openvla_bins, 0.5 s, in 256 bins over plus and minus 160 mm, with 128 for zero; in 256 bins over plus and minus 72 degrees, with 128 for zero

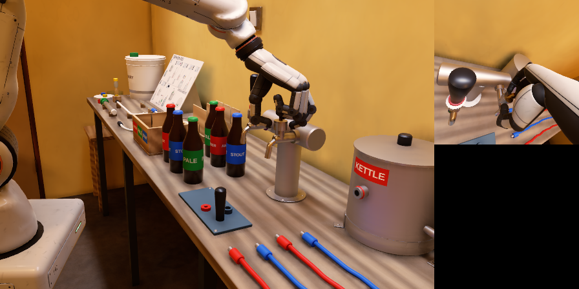R 150 -36 927, -2 95 30, 99 6 -11, 21, tips 24 37 154, 24 97 157, 9 62 105, -14 58 93, -31 55 84. Base. Camera 467, 1 -95 -31

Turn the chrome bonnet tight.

130 128 129 128 82 113 40 128 128 128 128 128 128 128 128 128 128 128 128 128 128 128 128 128 128
